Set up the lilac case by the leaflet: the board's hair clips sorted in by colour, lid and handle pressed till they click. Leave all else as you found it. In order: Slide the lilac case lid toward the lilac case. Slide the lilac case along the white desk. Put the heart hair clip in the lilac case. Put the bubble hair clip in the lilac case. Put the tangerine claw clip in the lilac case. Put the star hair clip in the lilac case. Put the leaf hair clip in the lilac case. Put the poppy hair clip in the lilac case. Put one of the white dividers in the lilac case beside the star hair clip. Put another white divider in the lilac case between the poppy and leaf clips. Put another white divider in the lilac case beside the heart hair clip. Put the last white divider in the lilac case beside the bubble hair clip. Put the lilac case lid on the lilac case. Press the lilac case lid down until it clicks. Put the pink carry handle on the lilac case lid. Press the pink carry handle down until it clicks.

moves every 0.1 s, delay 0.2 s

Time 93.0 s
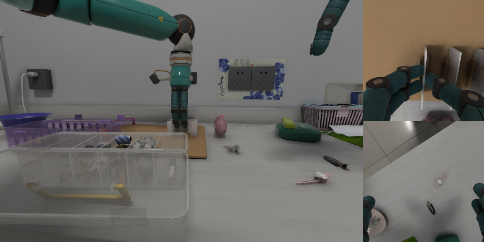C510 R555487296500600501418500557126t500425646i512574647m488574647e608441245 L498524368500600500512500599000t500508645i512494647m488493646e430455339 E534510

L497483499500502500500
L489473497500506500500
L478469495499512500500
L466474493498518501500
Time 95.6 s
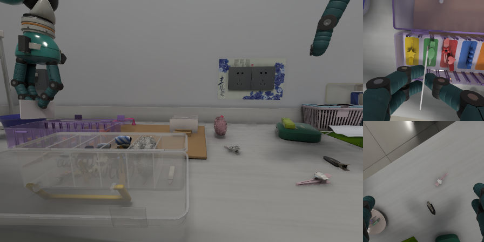C510 R555487296500600501418500557126t500425646i512574647m488574647e608441245 L415509352494599490600506495000t500508645i512494647m488493646e380451294 E534510

L496506502
L499506501
L500505501
L500505502
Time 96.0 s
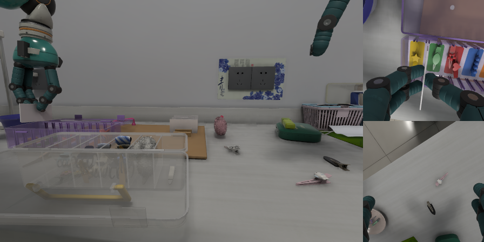C510 R555487296500600501418500557126t500425646i512574647m488574647e608441245 L413511354494599491600506499000t500508645i512494647m488493646e380451293 E534510

L500504502
L500504502501500500500
L500507500
L500508499502500500500
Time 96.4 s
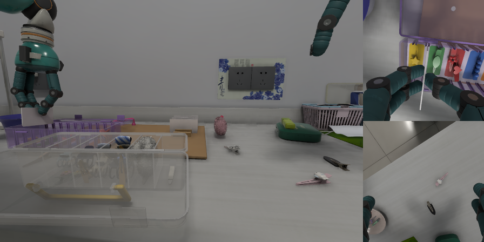C510 R555487296500600501418500557126t500425646i512574647m488574647e608441245 L413514354494599491600506499000t500508645i512494647m488493646e380451294 E534510

L500505500
Le499504500
hold
hold
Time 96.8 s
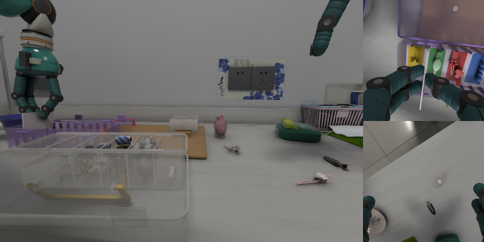C510 R555487295500600501418500557126t500425646i512574647m488574647e608441245 L413516354494600493600506499000t500508645i512494647m488493646e380452293 E534510

L500506498503500500500
L500513496506500500500
L499515497506500500500
L499515498505500499500
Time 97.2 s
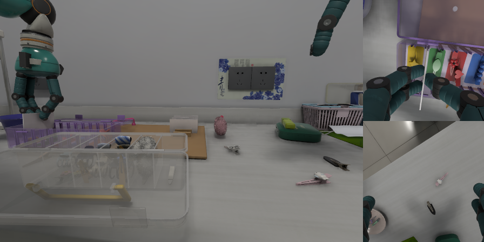C510 R555487296500600501418500557126t500425646i512574647m488574647e608441245 L413519354494600497600506499000t500508645i512494646m488493646e379452291 E534510

L500512499
L500507499t500495498i500505498m500502500
L500504500t500498499i500502499m500501500
Lt500501500i500499500m500499500
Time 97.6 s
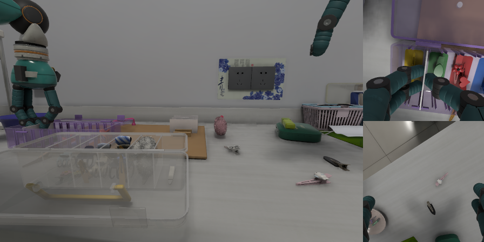C510 R555487296500600501418500557126t500425646i512574647m488574647e608441245 L413523353495600502600505500000t500508645i512494646m488493646e378452289 E534510

L500502500t500503500i500498500m500498500
Lt500504500i500496500m500497500
Lt500504500i500495500m500495500
Lt500507500i500490500m500493500
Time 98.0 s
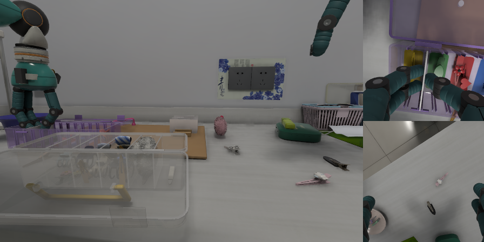C510 R555487296500600501418500557126t500425646i512574647m488574647e608441245 L413524353495600502600505500001t500510645i512493647m488491646e378452289 E534510

Lm500494500
hold
L500498500t500503500m500497500
L500492500i500497500
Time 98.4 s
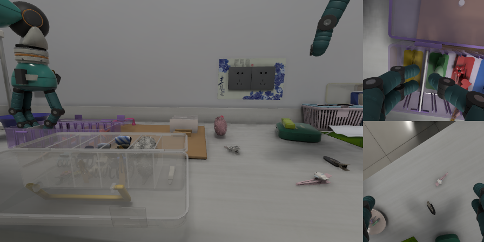C510 R555487296500600501418500557126t500425646i512574647m488574647e608441245 L413524353495600502600505500015t500517645i512485646m488485646e378452289 E534510

L501484500500499500500
L506479501500497500500i500499500e500503502
L514479504500493500500
L525487508500488500500
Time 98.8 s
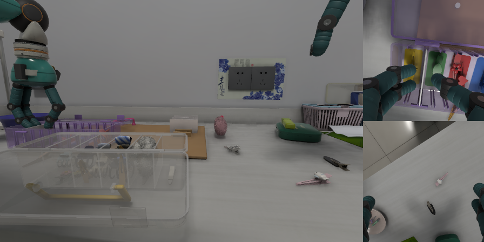C510 R555487295500600501418500557126t500425646i512574647m488574647e608441245 L414518353495600502600505502020t500519645i512482646m488482646e378452289 E534510

L534496510500484499500
L543500513501479499500
L550500515501475499500
L556500517500473498500
